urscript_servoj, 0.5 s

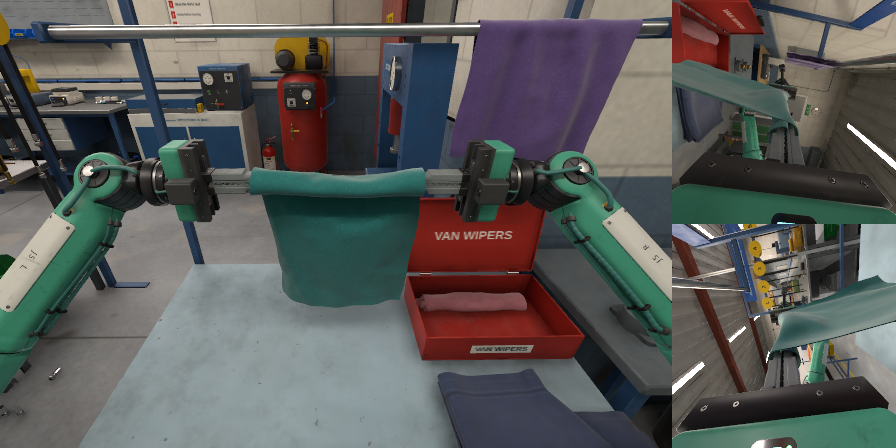R joints 60 44 -33 104 -46 57 -135, 569 -126 428, -1 100 1, 0 1 -100, 2. L joints 57 40 -29 104 -52 58 -131, 569 104 431, 1 -100 0, 0 0 100, 2. Torso joints 609. Base. Head 0 30. Camera 147 -10 605, 86 0 -51, 0 -100 -1
servoj([1.0406, 0.7611, -0.5830, 1.8108, -0.7959, 0.9903, -2.3482]) # right
rq_move(251) # right
servoj([0.9948, 0.6983, -0.4979, 1.8220, -0.8990, 1.0181, -2.2820]) # left
rq_move(251) # left
set_torso([0.609])
set_base([0.000, 0.000, 0.0000])
set_head([-0.0021, 0.5248])

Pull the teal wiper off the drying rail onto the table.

servoj([1.0372, 0.7646, -0.5767, 1.8092, -0.7925, 0.9969, -2.3579]) # right
rq_move(255) # right
servoj([0.9977, 0.6969, -0.5009, 1.8217, -0.9032, 1.0164, -2.2805]) # left
rq_move(254) # left
set_base([-0.006, 0.112, 0.0036])
